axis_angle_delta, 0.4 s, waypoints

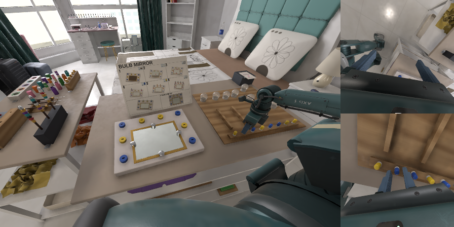R 317 -557 850, 3 1 -100, 29 -96 0, 30. L 311 322 1086, 1 0 -100, 100 7 1, 110. Base. Head -26 42. Camera 104 -37 1332, 67 -33 -67, -44 -90 0

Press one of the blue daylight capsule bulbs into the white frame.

right position: -0.1 0.0 -1.6; rotation: -0.21 -0.91 -0.35 0.1
left position: 0.0 0.0 0.0; rotation: -0.79 -0.61 0.01 0.1
base: 0.0 0.0 0.0
